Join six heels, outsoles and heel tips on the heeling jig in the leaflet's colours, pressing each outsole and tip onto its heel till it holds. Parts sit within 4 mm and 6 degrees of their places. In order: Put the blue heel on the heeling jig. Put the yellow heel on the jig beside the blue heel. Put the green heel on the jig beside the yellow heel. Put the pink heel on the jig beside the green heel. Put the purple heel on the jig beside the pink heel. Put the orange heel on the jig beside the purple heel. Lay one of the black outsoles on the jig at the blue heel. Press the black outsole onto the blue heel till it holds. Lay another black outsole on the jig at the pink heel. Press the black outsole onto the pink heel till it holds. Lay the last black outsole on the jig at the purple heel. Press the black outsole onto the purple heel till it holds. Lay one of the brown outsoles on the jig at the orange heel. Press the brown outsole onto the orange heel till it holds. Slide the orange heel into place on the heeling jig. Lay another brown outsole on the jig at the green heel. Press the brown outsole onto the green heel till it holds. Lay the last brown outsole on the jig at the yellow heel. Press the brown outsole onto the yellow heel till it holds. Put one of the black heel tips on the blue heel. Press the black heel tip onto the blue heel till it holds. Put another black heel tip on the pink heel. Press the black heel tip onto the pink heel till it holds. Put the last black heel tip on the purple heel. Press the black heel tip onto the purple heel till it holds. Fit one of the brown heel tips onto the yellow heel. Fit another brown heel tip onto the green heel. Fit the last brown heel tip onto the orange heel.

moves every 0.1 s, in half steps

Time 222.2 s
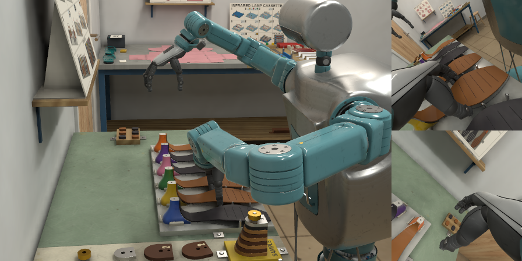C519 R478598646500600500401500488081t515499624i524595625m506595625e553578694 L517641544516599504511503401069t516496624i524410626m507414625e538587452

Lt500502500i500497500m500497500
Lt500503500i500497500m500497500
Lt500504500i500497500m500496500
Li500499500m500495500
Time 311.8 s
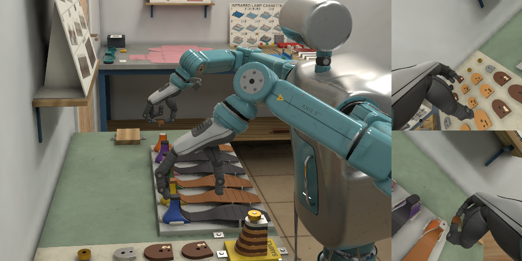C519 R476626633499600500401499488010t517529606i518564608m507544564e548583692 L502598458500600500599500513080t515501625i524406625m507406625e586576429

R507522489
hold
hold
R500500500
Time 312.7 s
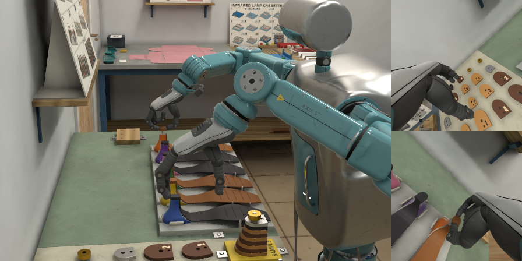C519 R477630632500600500401500488010t517529606i518564608m507544564e548584692 L502598458500600500599500513080t515501625i524406625m507406625e586576429

R500510500
R500508500
hold
hold
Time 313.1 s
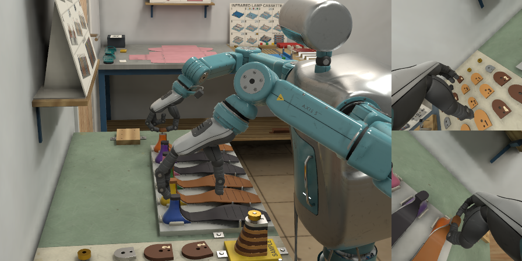C519 R477631632500600500401500489010t517529606i518564608m507544564e548584692 L502598458500600500599500513080t515501625i524406625m507406625e586576429

hold
Rt501507498i501491496m500500501
Rt501514494i502485492
Rt502519491i504481489
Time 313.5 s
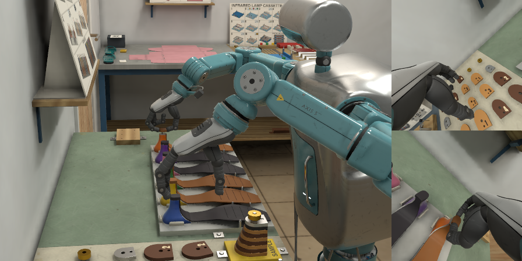C519 R477631632500600500401500489009t518529607i518564608m507544565e548584692 L502598458500600500599500513080t515501625i524406625m507406625e586576429

R500504500m500501499
R500508500t502520490i504480488m500501498
R500514500
R500520500
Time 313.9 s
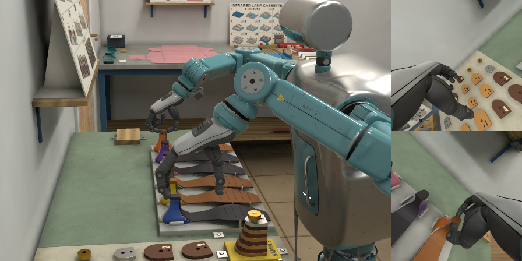C519 R477632632499600500401499489010t518529606i519563608m507545563e548585692 L502598458500600500599500513080t515501625i524406625m507406625e586576429

R502526499
R502530499
R502532499
Ri502481489m500500499
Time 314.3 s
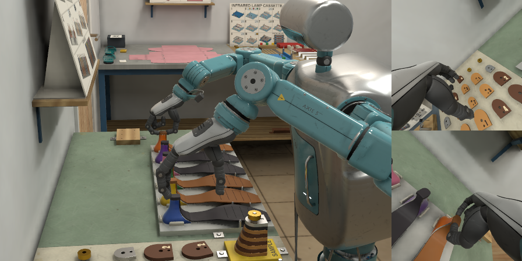C519 R477634631498600500401498489010t517529606i519564607m507545563e548585692 L502598458500600500599500513080t515501625i524406625m507406625e586576429

hold
hold
R503516501
R503506501
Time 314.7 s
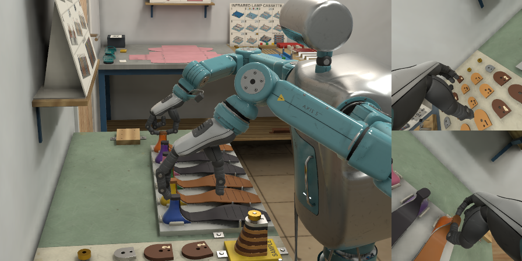C519 R477634632499600500401499489010t518529606i520564607m507545562e548585692 L502598458500600500599500513080t515501625i524406625m507406625e586576429

R501498502
R500490500
R500490500
hold
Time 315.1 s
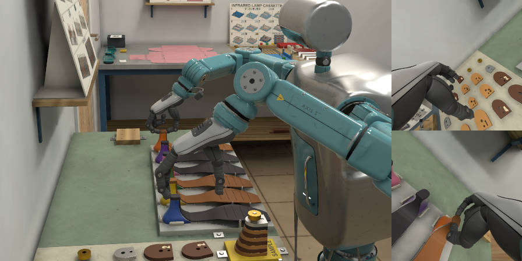C519 R477632632500600500401500489010t518529607i520563608m507545562e548585692 L502598458500600500599500513080t515501625i524406625m507406625e586576429

R500498500
hold
R500500500
R498504501
R498510501
R498508501
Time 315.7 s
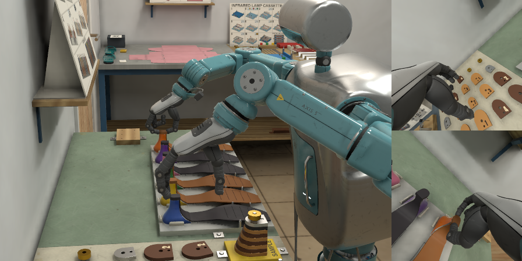C519 R477633632500600500401500489010t518529607i520563608m507545562e548585692 L502598458500600500599500513080t515501625i524406625m507406625e586576429

hold
hold
Rt501511495i500490495
Rt501500500i500499500
Rt500499500i500501500
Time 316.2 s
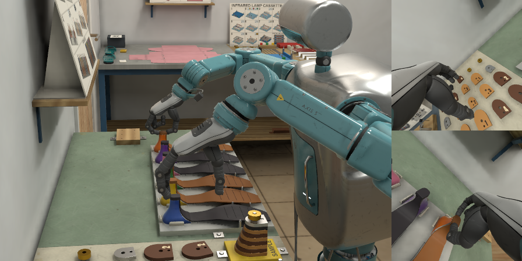C519 R477634632500600500401500489010t517529607i520563608m507545562e548585692 L502598458500600500599500513080t515501625i524406625m507406625e586576429

Rt500498500i501502500
Rt499497501i500502500
Rt499496501i500503500
Ri500503500
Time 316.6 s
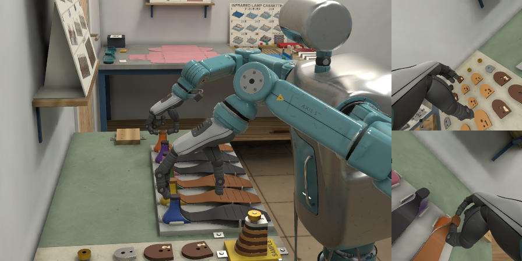C519 R477634632500600500401500489015t517525608i520567608m507545562e548585692 L502598458500600500599500513080t515501625i524406625m507406625e586576429

Rt500499499i499503500m500499502
Ri498501500m500499507
Rm500498507
R500488500i498500500m500499507
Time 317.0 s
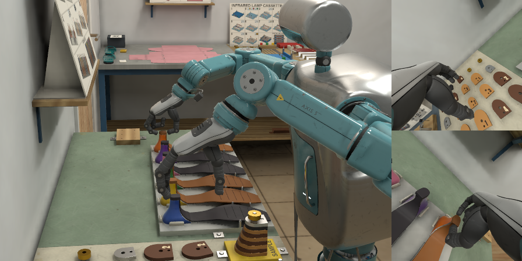C519 R477634632500600500401500489016t517525607i518568608m507543569e548585692 L502598458500600500599500513080t515501625i524406625m507406625e586576429

R500468500m499500505
R502448487m499501504
R504436463
R509448432500502500500
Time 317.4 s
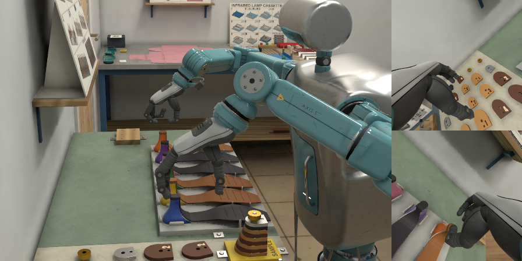C519 R478622627500600500401500489016t517525607i517568608m506544573e545583691 L502598458500600500599500513080t515501625i524406625m507406625e586576429

R514476401m500500501e424480454
R514504401500502500500e424488449
R511524431e446500459
R507526464500502500500e473502477
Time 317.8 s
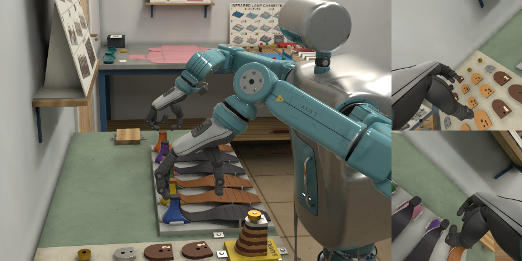C519 R480624610500600500400500491016t517525607i517568608m506544574e531581682 L502598458500600500599500513080t515501625i524406625m507406625e586577429

Re491502492
R501504497
hold
hold
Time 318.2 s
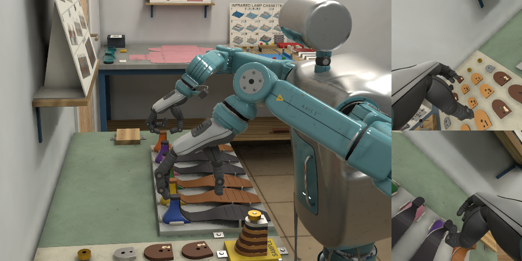C519 R480625609500600500400500491016t517525607i517568608m506544574e530581681 L502598458500600500599500513080t515501625i524406625m507406625e586576429

R501508502500504500500
R500518500499508498500
R500528500499510498500
R498530501500512500500
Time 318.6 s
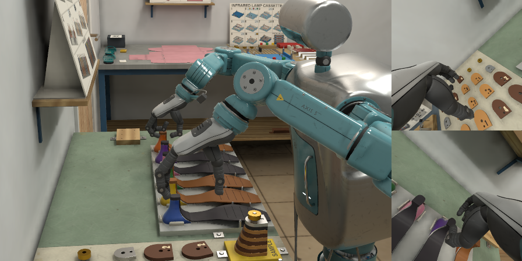C519 R480629609500600500400500497016t517525607i517568608m506544574e529583680 L502598458500600500599500513080t515501625i524406625m507406625e586576429

R498528501500512500500
R500522500500510500500
R500514500
hold
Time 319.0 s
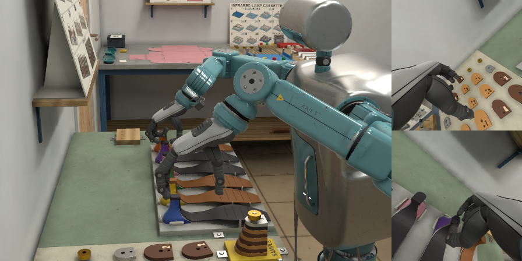C519 R480633609500600499400500503016t517525607i517568608m506544574e528585679 L502598458500600500599500513080t515501625i524406625m507406625e586576429

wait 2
Rt500505500i500495500
hold
Ri500495500
Rt500501500
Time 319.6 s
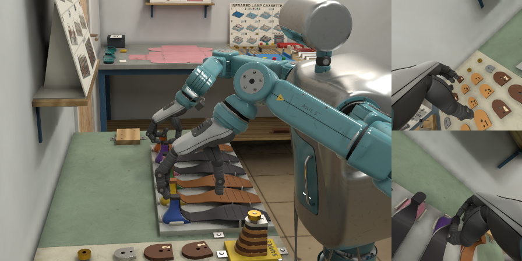C519 R480633609500600500400500503010t517529607i517565609m506544574e528585679 L502598458500600500599500513080t515501625i524406625m507406625e586576429

Rt500504497i501493496m500500499
Rt501512494i503486492m500500497
Rt502518491i504482489
Rm500500497
Rt502519491i504481490m500500497
Rm500500497
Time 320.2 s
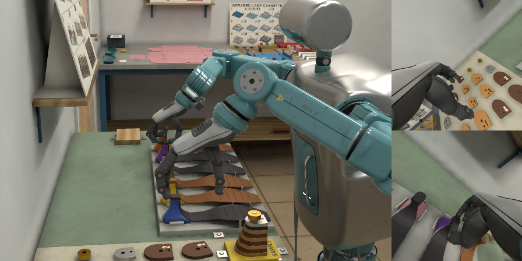C519 R480633609500600500400500503009t517529606i518564608m506544570e528585679 L502598458500600500599500513080t515501625i524406625m507406625e586576429

Rt502519490i504481489m500500497
Rm500500497
hold
R500502500m500500497
R500506500
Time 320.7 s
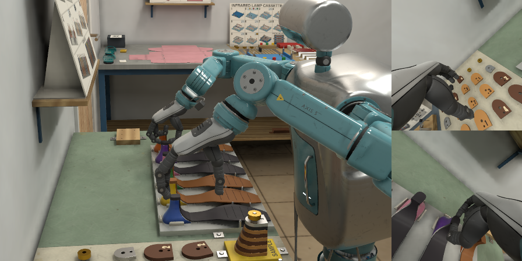C519 R480633609500600499400500503009t517529607i518563608m506544566e528585679 L502598458500600500599500513080t515501625i524406625m507406625e586576429

R500508500500494500500
R500508500500486500500m500501498
R500508500500478500500
R501508502501476497500
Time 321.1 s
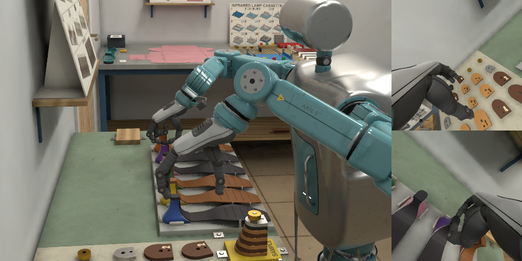C519 R480633609500600500400499494010t518529607i518563608m506545563e530585680 L502598458500600500599500513080t515501625i524406625m507406625e586576429

R501506502501482497500
R500502500
R500500500500496500500
hold
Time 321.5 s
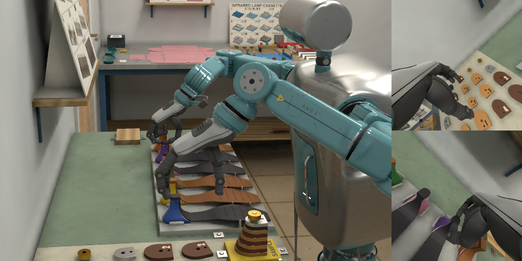C519 R480633609501600500401500485010t518529607i518563608m506545563e531585682 L502598458500600500599500513080t515501625i524406625m507406625e586576429

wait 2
Rt501510496i502490495
Rt501500500i500499500
Rt500499500i500501500
Rt500498500i500502500
Rt499497500i500502500
Rt499497500i499503500
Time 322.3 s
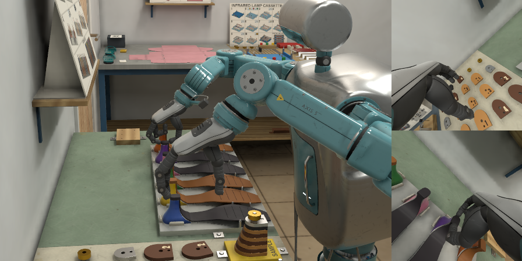C519 R480633609500600500401500485013t518527607i518565608m506545563e531585682 L502598458500600500599500513080t515501625i524406625m507406625e586576429

Rt499496500i499503500
Rt500499500m500499503
Rm500499507
Rt500501500i500501499m500498507
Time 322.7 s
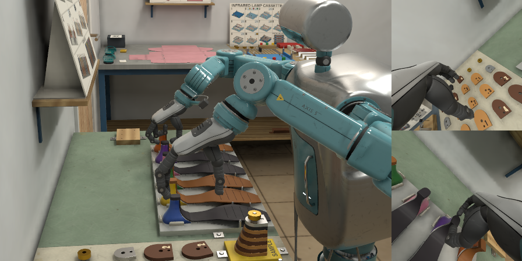C519 R480633609500600500401500485016t517525607i517568609m506544566e531585682 L502598458500600500599500513080t515501625i524406625m507406625e586576429

R500490500m500499507
R500476500m500500505
R501454506
R498436517m500501502e512470509
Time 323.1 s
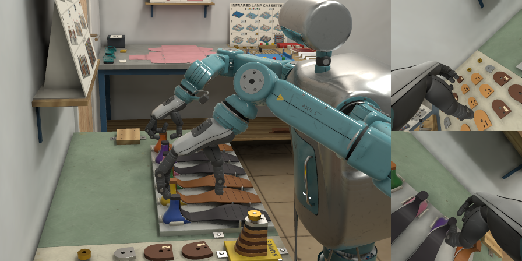C519 R480628609500600500401500485016t517525607i517569608m506543573e532583682 L502598458500600500599500513080t515501625i524406625m507406625e586576429

R498428536500502500500
R497430562
R496436581
R495440591
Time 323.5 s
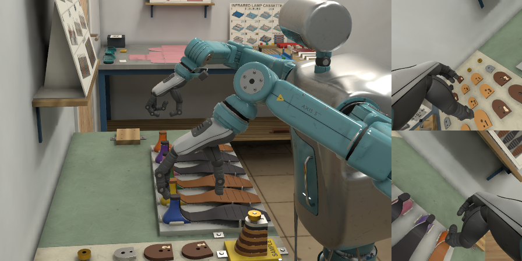C519 R480613621500600500401500486016t517525607i517569608m506544574e540579688 L502598458500600500599500513080t515501625i524406625m507406625e586577429

R494442594500502500500
R494444594
R495450584
R496460569502502499500
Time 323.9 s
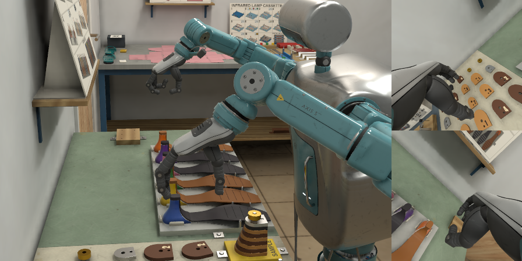C519 R478601640500600499401500487016t517525607i517569608m506544574e551579693 L502598458500600500599500513080t515501625i524406625m507406625e586577429

R498472545
R498488520
hold
R500502500
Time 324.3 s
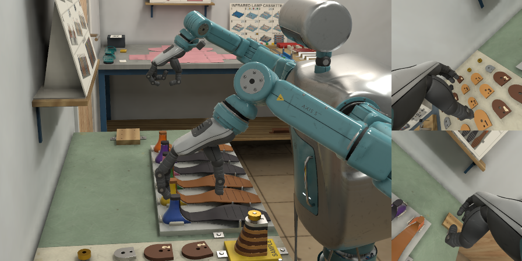C519 R478598646500600500401500487016t517525607i517569608m506544574e552579694 L502598458500600500599500513080t515501625i524406625m507406625e586577429

hold
hold
hold
hold
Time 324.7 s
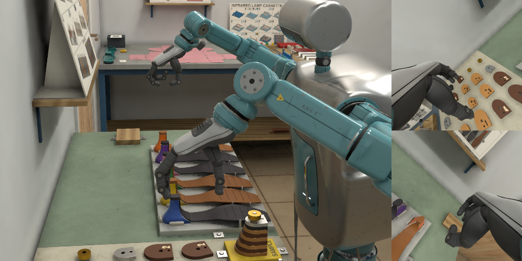C519 R478598647500600500401500487016t517525607i517569608m506544574e553579694 L502598458500600500599500513080t515501625i524406625m507406625e586577429

hold
hold
hold
hold
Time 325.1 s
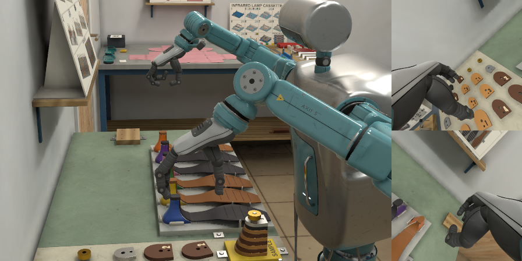C519 R478598646500600500401500487016t517525607i517569608m506544574e553579694 L502598458500600500599500513080t515501625i524406625m507406625e586577429

done
